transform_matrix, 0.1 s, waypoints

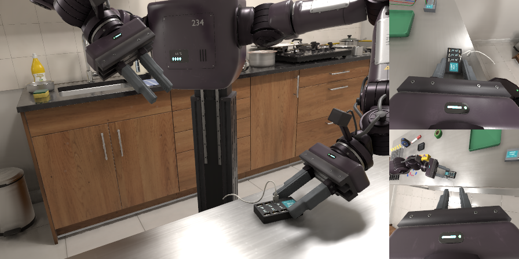R 564 99 1080, 8 69 -72, 77 -50 -39, 25. L 543 317 878, 48 -72 -50, -83 -55 0, 39. Camera 1016 328 1177, -89 -33 -32, -33 94 -6
right matrix: 0.634 0.770 0.079 0.564 0.526 -0.504 0.685 0.099 0.567 -0.392 -0.724 1.080; gripper: 0.025
left matrix: 0.280 -0.832 0.479 0.543 -0.413 -0.555 -0.722 0.317 0.867 0.005 -0.499 0.878; gripper: 0.039

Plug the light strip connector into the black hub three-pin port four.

right matrix: 0.633 0.771 0.067 0.564 0.538 -0.501 0.678 0.100 0.557 -0.393 -0.732 1.080
left matrix: 0.283 -0.831 0.479 0.543 -0.417 -0.556 -0.719 0.318 0.864 0.004 -0.504 0.877; gripper: 0.000
